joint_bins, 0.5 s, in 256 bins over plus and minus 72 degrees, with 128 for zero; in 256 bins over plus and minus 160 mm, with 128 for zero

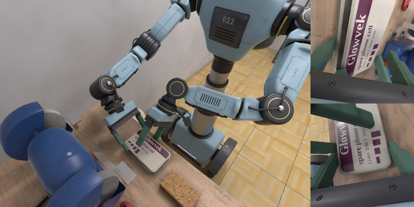R joints 62 3 -35 38 -104 79 -74, 606 -14 925, 1 72 -70, 100 -2 -1, 88. L joints 57 12 -69 86 -164 80 155, 587 25 927, 70 1 -72, 72 -1 70, 89. Torso joints 313. Camera 801 252 1448, -51 -46 -73, -68 74 1

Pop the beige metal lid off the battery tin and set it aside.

128 129 128 131 128 129 130 181 130 128 126 128 129 128 129 206 127
